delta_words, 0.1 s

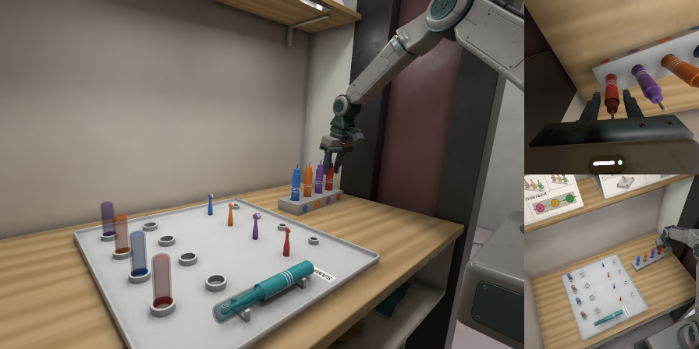R 248 177 956, -11 98 18, -86 0 -51, 41. Base. Camera 284, 1 21 98, 100 -3 0

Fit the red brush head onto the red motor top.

R up 9 B500500500
